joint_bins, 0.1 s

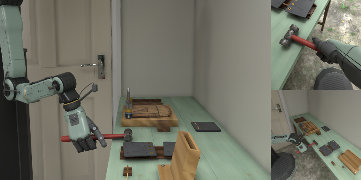R joints -11 0 106 9 -91 58, 494 165 791, -23 60 -76, 69 -45 -57, 0, tips 79 115 95, 29 60 97, 7 56 86, -16 59 87. Torso joints 664. Base. Camera 1588 -480 1210, -78 60 -16, 61 79 0

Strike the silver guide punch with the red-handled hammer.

128 128 128 128 128 128 0 128 128 128 128 128 128 128 127 127 128 128 127 128 128 128 128
